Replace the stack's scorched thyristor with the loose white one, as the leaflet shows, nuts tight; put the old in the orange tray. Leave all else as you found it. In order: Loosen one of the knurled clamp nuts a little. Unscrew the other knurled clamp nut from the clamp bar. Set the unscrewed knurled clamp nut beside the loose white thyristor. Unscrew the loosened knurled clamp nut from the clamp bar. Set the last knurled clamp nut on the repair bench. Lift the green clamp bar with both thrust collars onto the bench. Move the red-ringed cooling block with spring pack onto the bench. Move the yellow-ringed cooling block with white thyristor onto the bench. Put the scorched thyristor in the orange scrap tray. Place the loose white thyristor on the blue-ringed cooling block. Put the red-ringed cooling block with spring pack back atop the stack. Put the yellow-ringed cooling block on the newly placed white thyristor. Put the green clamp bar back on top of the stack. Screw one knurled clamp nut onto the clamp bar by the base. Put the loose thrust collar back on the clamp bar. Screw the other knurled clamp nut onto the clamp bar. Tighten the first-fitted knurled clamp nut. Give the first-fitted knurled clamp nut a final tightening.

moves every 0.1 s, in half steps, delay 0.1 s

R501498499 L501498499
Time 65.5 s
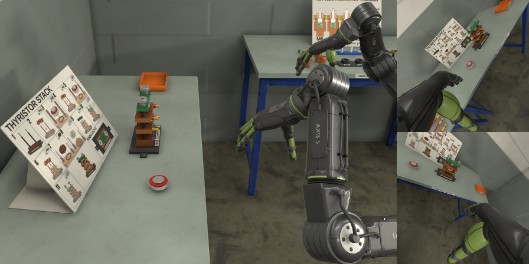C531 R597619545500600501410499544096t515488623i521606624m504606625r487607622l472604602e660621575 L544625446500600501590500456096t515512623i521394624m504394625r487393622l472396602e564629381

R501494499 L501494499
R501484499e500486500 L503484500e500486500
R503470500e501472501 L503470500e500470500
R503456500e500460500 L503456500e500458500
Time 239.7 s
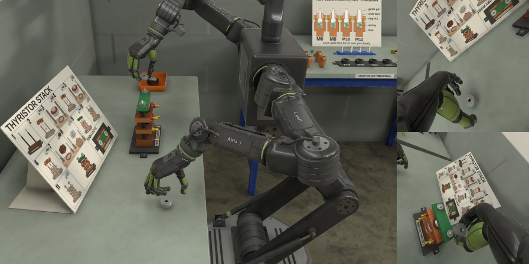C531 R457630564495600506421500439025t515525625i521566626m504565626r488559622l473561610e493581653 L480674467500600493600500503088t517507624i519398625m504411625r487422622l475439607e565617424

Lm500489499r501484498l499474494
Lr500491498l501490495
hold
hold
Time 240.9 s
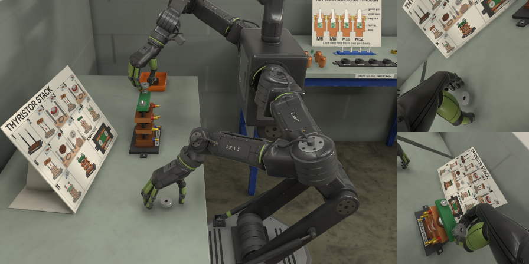C531 R457638564497600505419500441025t515525625i521566626m504565626r488559622l473561610e491585653 L480682466500600493600500503061t515490624i521413625m504414625r488414621l473411609e564616424

R501504501500528500500e495482480 Lt500496500i500506500m500505500r500505500
R503504503500538500500t505528491 Lt500501500i500500501m500499500r500503500
R503504503500544500500 Lt501492499i500503500m500501500l500501500
R501504501501546499500 Lt500498500i500501500
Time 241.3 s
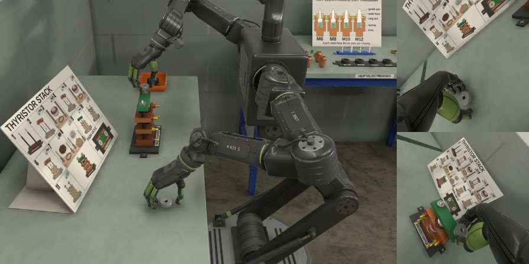C531 R457639564497600505408499460025t514525625i521566625m504565626r488559622l473561610e490581647 L480682466500600493600500503050t515486624i521421626m504420625r488421621l473420609e564616424

R501504501501548499500 Lt500490499i500506499m500504500
R503504503501548499500 Lt500502500i500499500m500501500
R503502503501542499500 Li500499500
R503496503501526499500
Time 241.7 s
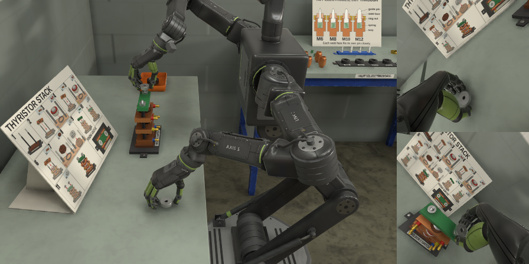C531 R457638564499600506400500493025t515525625i521566625m504565626r488559622l473561610e488577639 L480682466500600493600500503041t515480624i521424625m504423625r488422621l473420609e564616424

R504492502
R504490502
hold
R504492502
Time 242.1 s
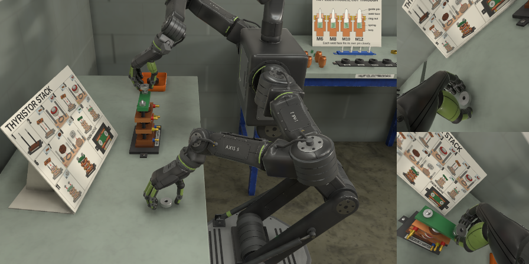C531 R457638564500600506400500500025t515525625i521566626m504565626r488559622l473561610e488576638 L480682467500600493600500503045t515483624i521423625m504423625r488422621l473420609e564616424

hold
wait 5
R503496500t502514497i499488497m500496499 Lt500496500i500504500m500505500r500505500l500504500
R501498501497500500500t500499500i500499500m500499500 L504498502499500499500
R492500497492500500500t500498500i500502500m500502500r500502500l500502500 Lt500496500i500504500r500505500
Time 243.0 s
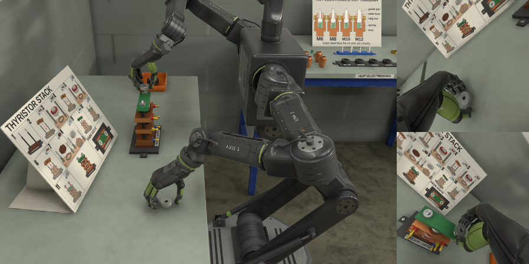C531 R457638564500600506400500500027t515524625i521567626m504565626r488559622l473561610e488577638 L480682466500600493600500503040t515481624i521426625m504426625r488426621l473423609e564616424

R483500488486500500500t500496500i500504500m500504500r500505500l500505500 Lt500497500i500504500m500505500r500505500l500504500
R486498474482500501500t501496499i500507499m500508499r500511500l500510500 Lt500497500i500504500r500505500
R499498462482500501500t501500499i500504500r500512500l501510500 Lt500497500i500504500m500504500r500505500l500504500
R521500467489500500500t501502499m500503500l500509500 Lt499497500i500504500m500505500r500505500l500504500
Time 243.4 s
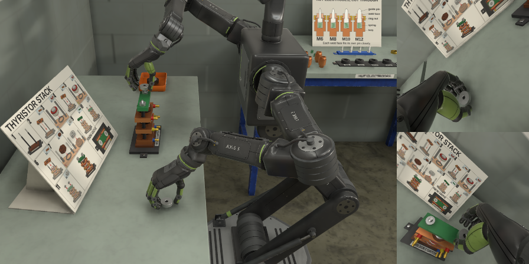C531 R455638558500600494400500500039t515519624i521572625m504572625r488569622l473570610e486579638 L480682466501600493600500503032t516477624i521430625m504431625r488431621l473427609e563616424

R537500481t500502500 Lt499497500i500504500r500505500l500504500
R534498506t500502500e507488502 Lt500501500i500499500m500505500r500505500l500505500
R519498529 Lt500495499i500502499m500501499r500503500l500505500
R509498544r500495499 Lt501483496i500508498m500503498
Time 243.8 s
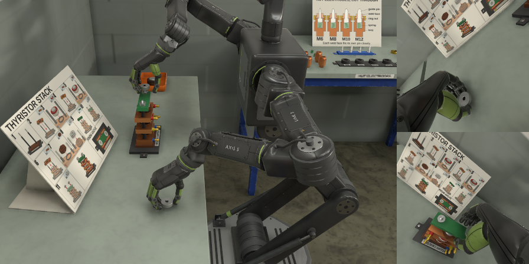C531 R460638557500600492400500500037t515521624i521572626m504573626r488580623l473575610e487578638 L480682466501600493600499503029t515477624i521431625m504434625r488437621l472433610e563616424

R506500550r499491498 Lt502478494i500511497m500504498
R509500550m500495498r499491498 Lt501483496i500508498m500504499
R505500545m499491498r500496499 L503496503t501483495i499511497m501506498
R492502535i499494499m500491498r500501501
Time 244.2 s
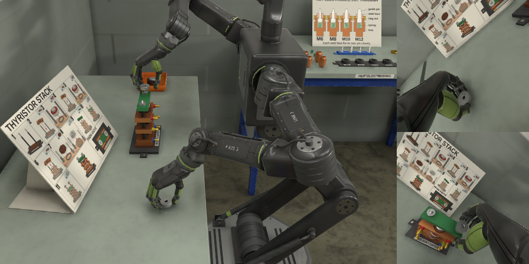C531 R460638566500600492400500500041t515521624i522580626m504574625r487570621l473575610e490580647 L480682466501600493600499503026t515474624i521432625m504433625r488437621l472435610e563616424

R480502522i498490498m500496499 L501494501t501482495i499512497m501508498r500501500l500502500
R470500501i499491498m500501500 L501478501
R468498484i500498500r500501500 L500456500
R481498468i500502501 L500426500t501481495i499513497m500508497
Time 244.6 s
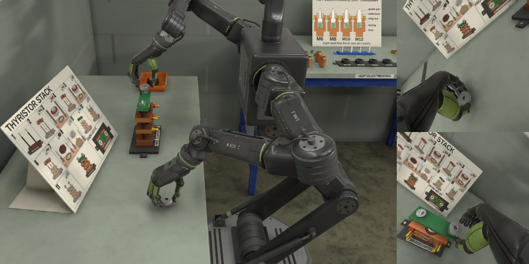C531 R455639567501600493400501500037t514518624i521570624m504571625r487572622l473575610e490581647 L480678467501600493600500503026t515474624i521432625m504433626r488438621l472437609e565616424

R494498459t501503500 L499404501t502478493i499514496e514508500
R504498455t505508500 L499394501t502475492i499516496m500509497e500508500
R509498458t506511500 L499392501t502473491i500517495m501510496
R525500468 L499392501t502472491m501511496r500501500l500501500
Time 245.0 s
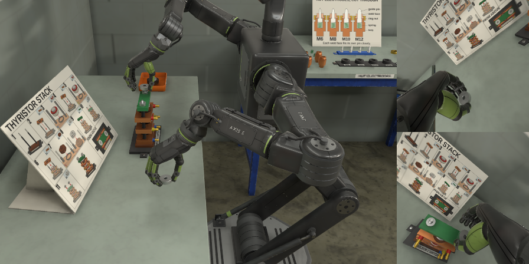C531 R455638558500600493400500500036t515521625i521572625m504572625r487573622l473575610e486580638 L480656466500600493600500503025t516473624i521432625m504434625r488438621l472437609e565617424

R537500484t500501500 L500390503
R534498509t499498500 L498390507500498500500
R519498529 L496400510500492500500
R509498544r500495499e516496534 L485434519499480499500
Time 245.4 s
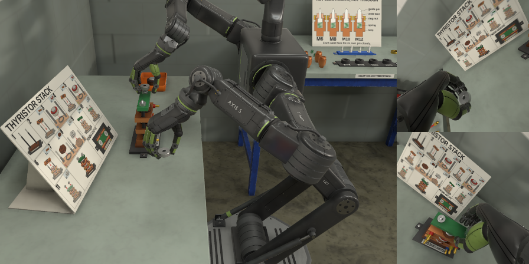C531 R460638556500600492400500500035t515522625i521572625m504572625r488579622l473575610e486579637 L480637467500600493600500504025t516473624i522432625m504433626r488439621l472438609e560614424

R507500548r500492499 L475472529499470499500
R507500551r500492499 L472490535499464501500
R505500545i500499500m499491499 L474496533499464501500
R495502535i499494499m500492499r500501500 L474498533499464501500e426456521
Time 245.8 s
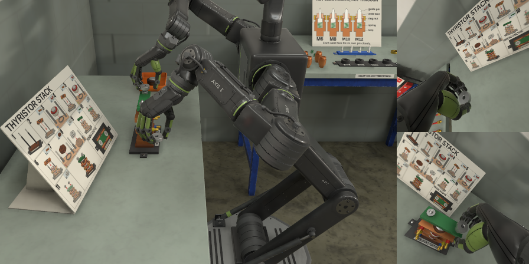C531 R460638565500600492400500500041t515521625i522579626m504575626r487571621l473575610e490579645 L475631472502600493597500526025t516473624i522432625m504433626r488439621l472438609e546606424

R481502521i499491499m500497500 L472498532500462500500
R470500501i500492499m500501500 L470496529499462501500
R468498484i500498500 L472498529500466500500
R478498468i500501500 L478498524500474500500
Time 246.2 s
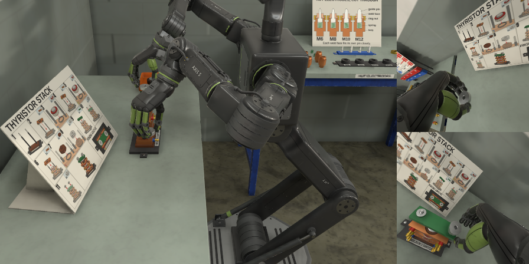C531 R456639568500600492400500500035t515521625i521570625m504571625r487573622l473575610e490581649 L468631479504600494586500551025t516473624i522432625m504433626r488439621l472438609e530598430

R494498459 L485498517500482500500
R505498453t506508500 L494498508499490501500
R512498455t507512499
R528498465t505510499 L503498500500500500500
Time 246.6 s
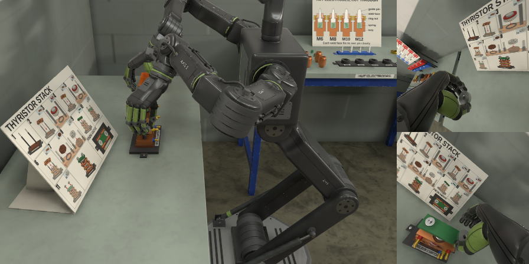C531 R455639558501600493400501500036t515521625i521572625m504572625r487573622l473575610e486580638 L466631482504600494579500561025t516473624i522432625m504433626r488439621l472438609e521594434

R540496481t501502500
R532496508t499498500
R518498530
R509500544r500495499 Lt503473490i498518494
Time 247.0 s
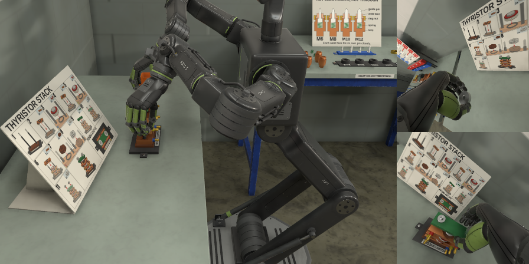C531 R460639557500600492400500500035t516522624i521572625m504573625r488579622l473575610e487579638 L466631481505600494579500561025t516473624i522432625m504433626r488439621l472438609e521594434

R507500548r499492499
R509500550m500495499r500492499e519500540
R505500545m500492498r500497500
R494502534m500492498r500501500
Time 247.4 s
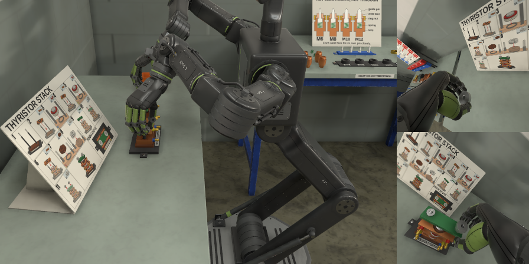C531 R460638565500600492400500500041t516522624i522579626m504575626r487571621l473575610e489579645 L466631482505600494579500561025t516473624i521432625m504434625r488439621l472438609e521594434

R481502521i499491499m500497499
R470500501i500492499m500500501
R466498485i500497500m500502501
R479498470i500501500
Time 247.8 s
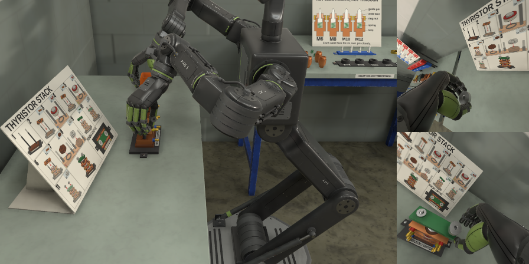C531 R455639567501600493400501500037t514519624i521570625m504571625r487573621l473575610e490581647 L466631482505600494579500561025t516473624i521432625m504434625r488439621l472438609e521594434

R494498459
R504498452t505507500
R511498454t506511500
R526498467t504509500
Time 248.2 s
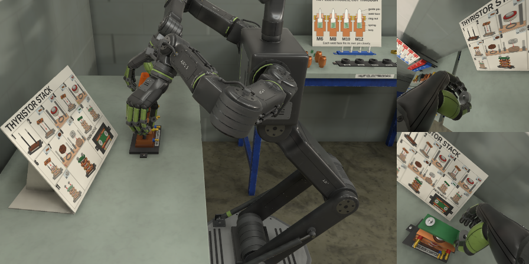C531 R455639558500600493400500500037t515520624i521572625m504572625r487573621l473575610e486580638 L466631482505600494579500561025t516473624i521432625m504434625r488439621l472438609e521594434

R540498484t501502500 Lt501473491
R535496508t499499500
R519498529
R509500544t499498500
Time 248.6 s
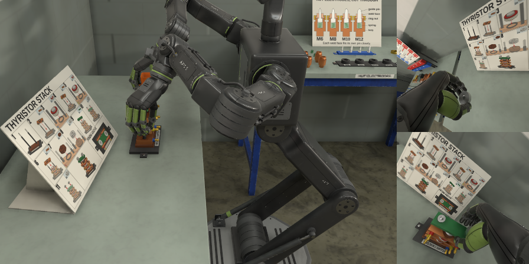C531 R460639556500600492400500500034t516523624i521572625m504572625r488579622l473575610e486579637 L466631481505600494579500561025t516473624i521432625m504434625r488439621l472438609e521594434

R507500548r500492499
R509500550m499495499r500492499e519500540
R505502545m499491498r500497500
R494502534m500491498r500501500
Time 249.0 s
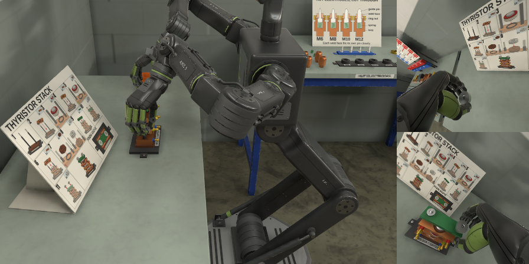C531 R460639566500600492400500500040t515521624i522579626m504573626r487571621l473575610e490579647 L466631482505600494579500561025t516473624i521432625m504434625r488439621l472438609e521594434

R480502522i499491499m500497499
R469500502i499491499m500501500
R466498485i500497500
R480498467i500501501
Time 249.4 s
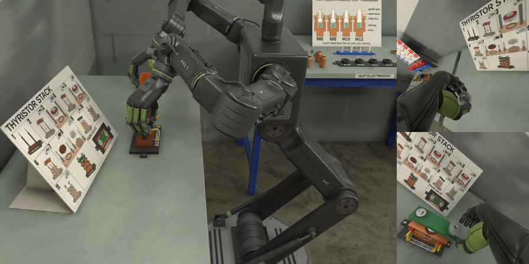C531 R455639567501600493400501500037t514519625i521570625m504571625r487573621l473575610e490581647 L466631482504600494579500561025t516473624i521432625m504434625r488439621l472438609e521594434

R494498459
R504498455t506508500
R511498456t507511500
R526498467t504510499
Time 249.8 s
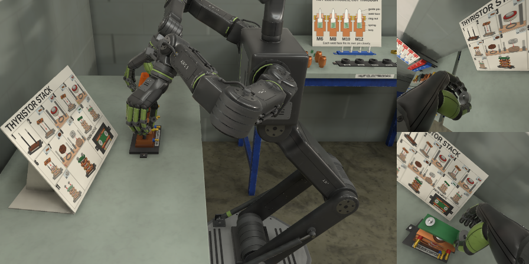C531 R454639559500600493400500500038t515519625i521572626m504572625r487573621l473575610e487580641 L466631482505600494579500561025t516473624i521432625m504434625r488439621l472438609e521594434

R540498481t500502500 Lt500473490
R535496508t499499500
R521498530t498497500
R509500544r500495500
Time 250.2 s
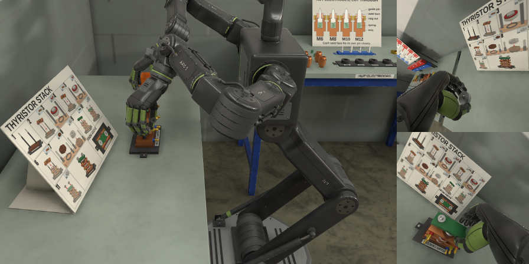C531 R460639557500600492400500500035t516522624i521572626m504573625r488580622l473575610e486579639 L466631481505600494579500561025t514473624i521433625m504434626r488439621l472438609e521594434

R506500547501502499500m500499500r500492499
R502500545508502500500r500492499
R496500534516500499500m500491499e507488502
R491500511520500498500i499495499m500492499r500501500
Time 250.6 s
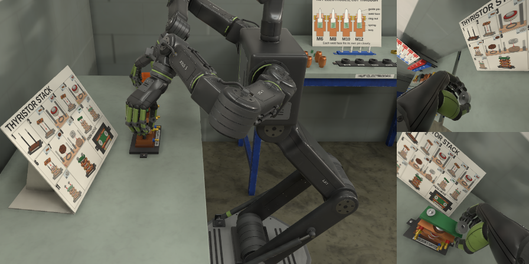C531 R459639565500600497400500500039t515521624i522577626m504573625r488571621l473575610e489579644 L466631482505600494579500561025t514473624i521433625m504434626r488439621l472438609e521594434

R487500490518502499500m500498499
R490500487513502499500i499494498m500501500
R496498496506500500500i500497499
Ri500501500 Lt503473491
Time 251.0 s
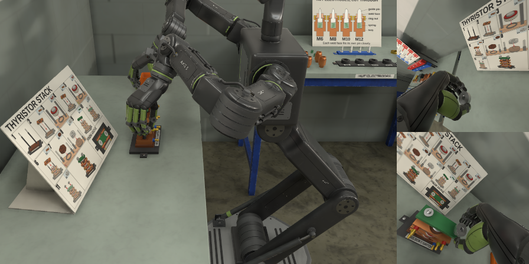C531 R457639564501600507400501501035t515521624i521571625m504571625r488573621l473575610e487577637 L466631482505600494579500561025t514473624i521433625m504434626r488439621l472438609e521594434

Rm500501500
R503498503
hold
R496498498494500500500
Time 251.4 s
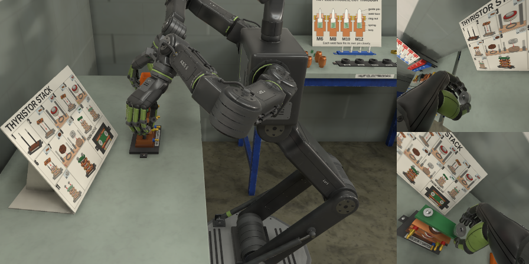C531 R457639564500600507400500500036t515521624i521572625m504572625r488573621l473575610e487576637 L466631482505600494579500561025t515473624i521433625m504434626r488439621l472438609e521594434

R485498493487500501500
R483500483483500500500
R495500469482500501500
R511498465484500501500t501504500
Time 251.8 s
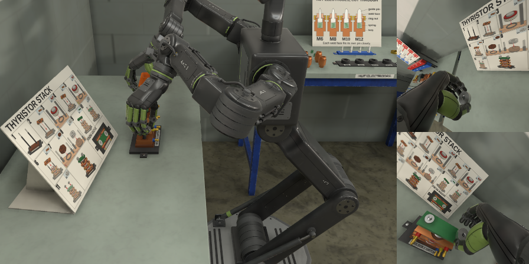C531 R455639559500600496400500500038t515519624i521572625m504572625r488573621l473575610e486579638 L466631482505600494579500561025t515473624i521433625m504434626r488439621l472438609e521594434

R533498471
R538498491
R525498518
R513498537
